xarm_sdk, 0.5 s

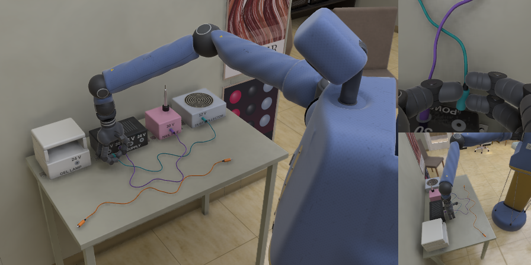R 896 -373 39, -6 -7 -100, 49 87 -9, 2, tips 0 -13 158, 15 10 160, -15 12 160. Base. Camera 80 1024 1257, 26 -78 -56, -95 -32 2
arm.set_servo_cartesian([896.3, -372.5, 39.0, -174.8, -1.0, 150.4])
arm.set_gripper_position(10)
arm.move_thumb(0.0, -13.5, 157.8)
arm.move_index(15.2, 9.8, 159.9)
arm.move_middle(-15.2, 11.9, 159.7)
base.move(0.0, 0.0, 0.0)

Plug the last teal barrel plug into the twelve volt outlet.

arm.set_servo_cartesian([903.2, -377.9, 37.0, -174.9, -0.8, 150.7])
arm.set_gripper_position(0)
arm.move_thumb(0.0, -3.5, 151.8)
arm.move_index(15.2, 0.8, 154.9)
arm.move_middle(-15.2, 1.9, 154.7)
